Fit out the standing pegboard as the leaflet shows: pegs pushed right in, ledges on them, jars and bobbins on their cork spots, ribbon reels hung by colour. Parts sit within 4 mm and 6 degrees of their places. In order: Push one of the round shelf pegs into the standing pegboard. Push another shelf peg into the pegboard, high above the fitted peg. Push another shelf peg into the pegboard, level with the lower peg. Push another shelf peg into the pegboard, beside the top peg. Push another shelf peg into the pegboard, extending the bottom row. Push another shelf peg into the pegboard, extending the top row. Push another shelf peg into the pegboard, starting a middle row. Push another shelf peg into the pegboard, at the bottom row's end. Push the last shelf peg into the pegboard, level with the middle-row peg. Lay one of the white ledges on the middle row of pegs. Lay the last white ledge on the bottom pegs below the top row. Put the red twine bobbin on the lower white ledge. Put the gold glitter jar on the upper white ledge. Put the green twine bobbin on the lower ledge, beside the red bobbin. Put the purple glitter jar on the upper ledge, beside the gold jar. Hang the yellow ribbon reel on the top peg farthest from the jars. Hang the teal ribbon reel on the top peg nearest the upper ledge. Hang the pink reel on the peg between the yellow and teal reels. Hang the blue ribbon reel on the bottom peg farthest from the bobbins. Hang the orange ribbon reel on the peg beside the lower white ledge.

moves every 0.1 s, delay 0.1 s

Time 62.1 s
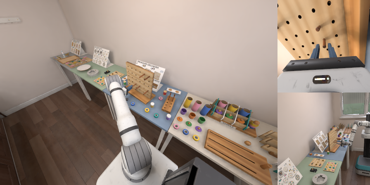C542 R477664455569498572484597519032e455585369 E449542

R502501454486504508500
R517500450482506511500
R533496452480507512500
R545495458479507513500
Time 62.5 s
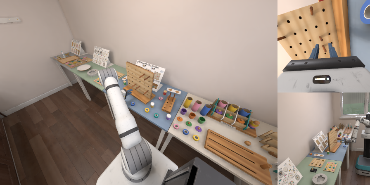C542 R483664435572524565471596497032e457566360 E449542

R553493465480507513500
R557492471481506513500
R559491477483506514500
R560490482484506514500
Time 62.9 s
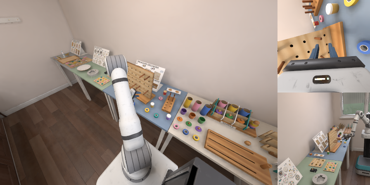C542 R510660421568558546449582473032e476547351 E449542

R560490487485505514500
R560491490486505514500
R559491494487504513500
R558491497488503513500
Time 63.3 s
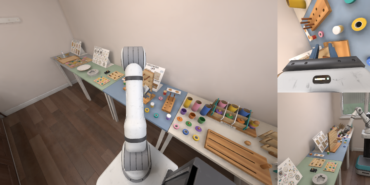C542 R532657417558576530434565463032e496538344 E449542

R555493500490503513500
R553494502491502513500
R553495504491501513500
R553496505491501514500
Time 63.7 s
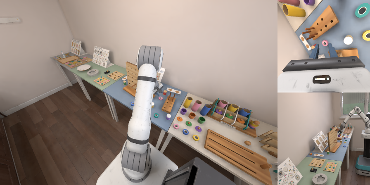C542 R560654418540591515420542457032e512539342 E449542

R554499507491500516500
R555503510492498517500
R553510512493496518500
R547517511493495518500
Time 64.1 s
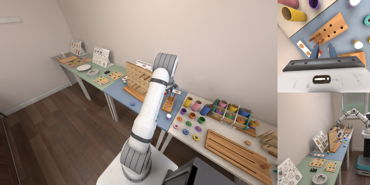C542 R580655421518598505414518452032e530551348 E449542

R534523509495495515500
R521525506497496511500
R510520503499498506500
R504512501
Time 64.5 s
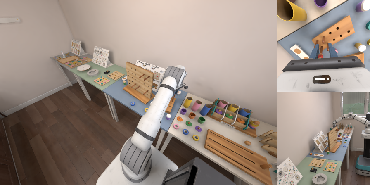C542 R591665423500600500415500447032e543567354 E449542

R500505500
R499501500
hold
hold
hold
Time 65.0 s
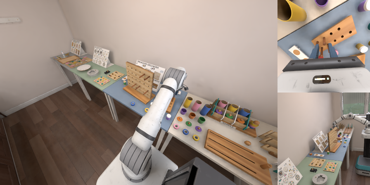C542 R591666423500600500415500447032e543568354 E449542

R500503500
R499507500
R499513500
R499518500500499499500
R499521500
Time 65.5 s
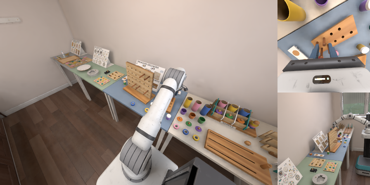C542 R591670424500600501416501446032e544570355 E449542

R499520500
R500516499
R500513499
R500509500
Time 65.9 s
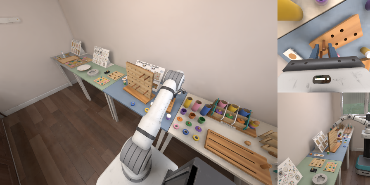C542 R591679423501600500416501446032e545574357 E449542

R500505500
hold
R500500500
R500500500500500500468
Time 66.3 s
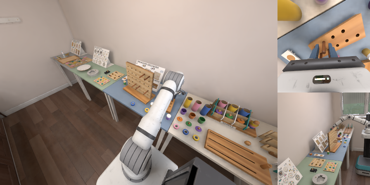C542 R591680423501600500416501446032e545575357 E449542

hold
hold
hold
hold
hold
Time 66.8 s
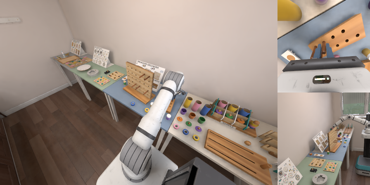C542 R591681423501600500416501446012e545575357 E449542

hold
hold
R500496500
R500491500
R500483500
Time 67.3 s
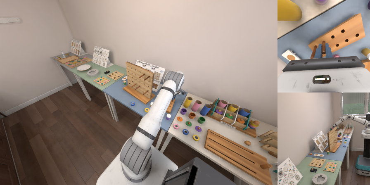C542 R591679423501600500416501446011e545574357 E449542

R498477500500500499500
R493470497501500495500
R486465494502499490500
R475461491504499484500
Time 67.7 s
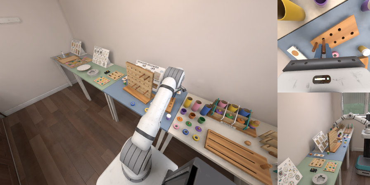C542 R588667422509600502417508446011e539562353 E449542

R464461489505498479500
R455465489507497478500
R450469490508496480500
R447474492509496482500
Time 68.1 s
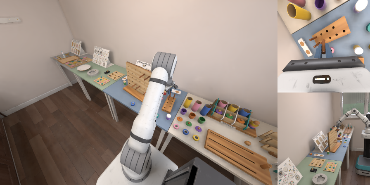C542 R570651418538591513426539445011e519541342 E449542

R445478495510496483500
R443480498512495484500
R442481500513495486500
R441482503513495487500
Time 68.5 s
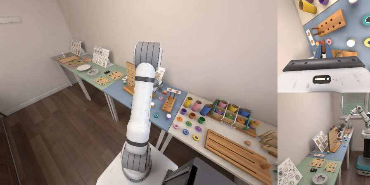C542 R544642417557576531443564449011e501531334 E449542

R440483506514495487500
R440483508516495488500
R440483511517495490500
R440483514518496490500
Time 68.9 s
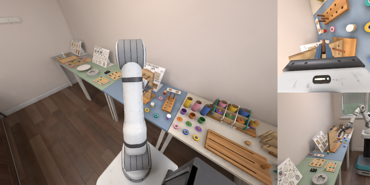C542 R515634421567552553461585465011e487530332 E449542

R440483518520496490500
R443482522522496491500
R448481526523497492500
R459480531523498492500
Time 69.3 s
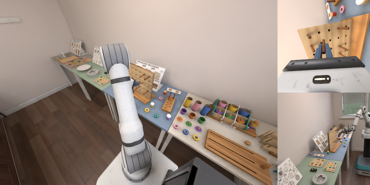C542 R493627429569527567473596489011e472536338 E449542

R470480534523498493500
R487483533519498495500
R501488528513499497500
R508494519507500498500
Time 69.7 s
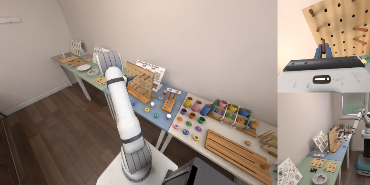C542 R485619443569502573481597516011e467545347 E449542

R507498511
R504499505
hold
hold
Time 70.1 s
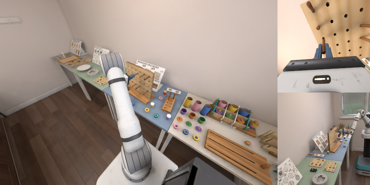C542 R487619446569500573482597518011e468547349 E449542

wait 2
R502500501
R504500503
R506500505500499500500
R507499507
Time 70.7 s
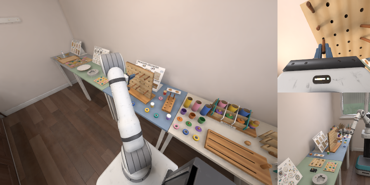C542 R488619447569500573482597518011e468547349 E449542

R508499507
R508500507
R507500508
R508499509
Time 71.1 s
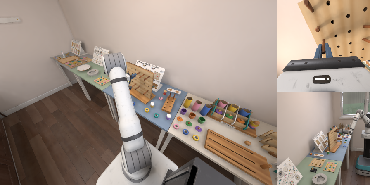C542 R492619450568500573481597517011e470548351 E449542

R509499509
R511501510501500500500
R507501507502500499500
R503501504502500498500
